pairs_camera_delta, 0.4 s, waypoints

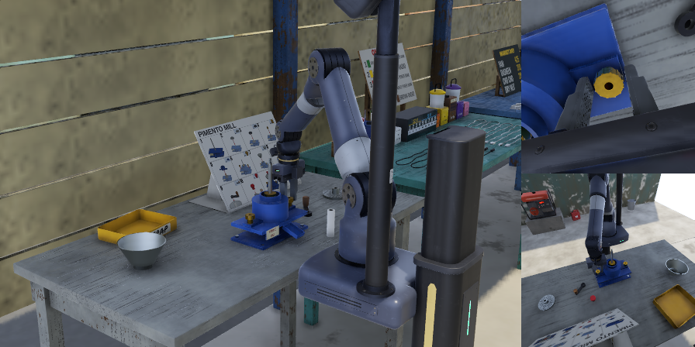R 90 80 2206, 1 95 30, 66 -23 72, 37. Base. Camera 817, -1 -96 -29

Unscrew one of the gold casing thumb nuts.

position x=+0 y=+0 z=+0 rotation rx=+0.3 ry=+41.8 rz=+13.3 grip=-37 | base forward=+0 left=+0 turn_left=+0.0
